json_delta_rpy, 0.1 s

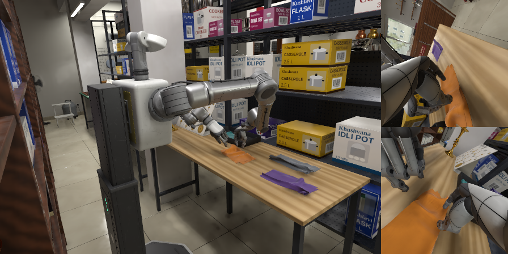R 646 8 58, -4 2 -100, 10 100 2, 22, tips 14 24 134, 17 77 136, 7 47 80, -11 44 71. L 532 37 88, 47 -2 -88, 5 100 0, 28, tips 14 -21 134, 16 -81 135, 7 -47 80, -11 -43 71. Base. Camera -340 -1016 597, 51 82 -28, 84 -54 -6

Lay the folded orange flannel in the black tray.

{"right": {"position": {"x": 1.4, "y": -1.1, "z": -6.0}}, "left": {"position": {"x": 1.0, "y": -3.0, "z": -0.4}, "rotation": {"roll": 0.2, "pitch": -0.2, "yaw": -0.6}}}
